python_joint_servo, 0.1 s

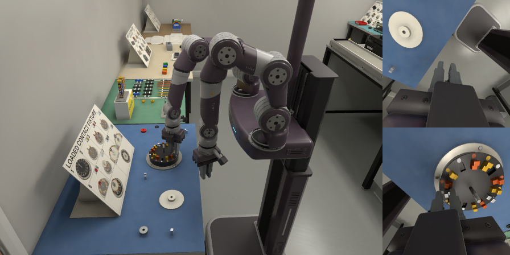R joints -23 40 32 92 1 17 -43, 402 -44 62, -1 0 -100, 91 -42 -1, 17. L joints -3 8 48 123 3 1 -67, 277 180 122, 1 0 -100, -92 -39 -1, 14. Torso joints 835. Base. Camera 374 963 877, -4 -83 -56, -100 5 0
right.servo_j([-0.398, 0.692, 0.567, 1.602, 0.015, 0.289, -0.750])
right.gripper.move(0.017)
left.servo_j([-0.044, 0.134, 0.842, 2.144, 0.044, 0.010, -1.170])
left.gripper.move(0.014)
torso.move(0.835)
base.move(0.000, 0.000, 0.000)

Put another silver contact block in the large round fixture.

right.servo_j([-0.398, 0.691, 0.567, 1.602, 0.015, 0.289, -0.751])
right.gripper.move(0.022)
left.servo_j([-0.045, 0.144, 0.828, 2.152, 0.039, 0.005, -1.163])
